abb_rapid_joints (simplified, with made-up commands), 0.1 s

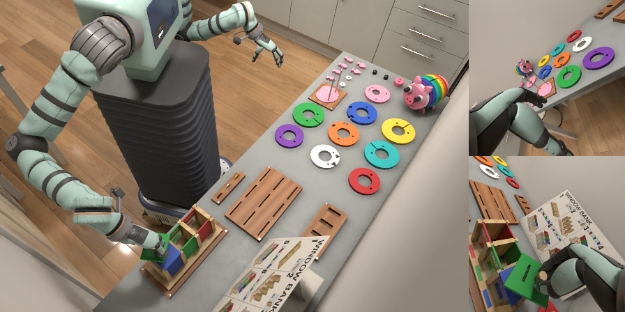R joints -36 48 40 108 92 -73 2, 234 -580 177, -1 0 -100, 100 -5 -1, 10, tips 13 26 105, 18 49 106, 4 49 104. L joints -8 6 -7 135 33 -106 41, 341 216 139, 0 0 -100, -100 0 0, 81, tips 13 10 103, 18 -89 104, 3 -90 105. Torso joints 341. Base. Camera 535 -814 1023, -18 54 -82, 96 28 -3
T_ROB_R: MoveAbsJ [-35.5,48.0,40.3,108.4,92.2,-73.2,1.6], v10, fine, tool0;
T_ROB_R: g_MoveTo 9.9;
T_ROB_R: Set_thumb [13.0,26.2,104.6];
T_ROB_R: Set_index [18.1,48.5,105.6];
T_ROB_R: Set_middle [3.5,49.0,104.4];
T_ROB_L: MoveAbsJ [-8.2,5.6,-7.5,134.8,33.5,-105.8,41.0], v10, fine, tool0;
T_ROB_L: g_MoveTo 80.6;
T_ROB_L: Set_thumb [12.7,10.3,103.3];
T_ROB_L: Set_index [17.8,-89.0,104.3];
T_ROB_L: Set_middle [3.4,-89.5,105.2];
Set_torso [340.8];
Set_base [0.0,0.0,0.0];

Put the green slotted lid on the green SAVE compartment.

T_ROB_R: MoveAbsJ [-34.4,49.9,39.1,106.8,98.7,-74.9,-6.9], v80, fine, tool0;
T_ROB_R: g_MoveTo 0.0;
T_ROB_R: Set_thumb [14.0,30.0,104.1];
T_ROB_R: Set_index [17.7,44.2,104.2];
T_ROB_R: Set_middle [3.5,48.8,105.1];
